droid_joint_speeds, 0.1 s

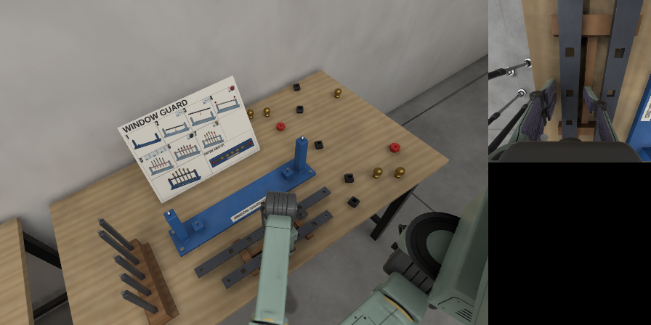R joints -81 90 89 142 89 90 49, 524 52 33, 0 0 -100, 94 -34 0, 48. Torso joints 596. Base. Camera 350 318 874, 43 -42 -80, -78 -62 -9

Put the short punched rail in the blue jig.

[0.00, 0.00, 0.00, 0.00, 0.00, 0.00, 0.00, 0.93, 0.000, 0.000, 0.000, 0.00]
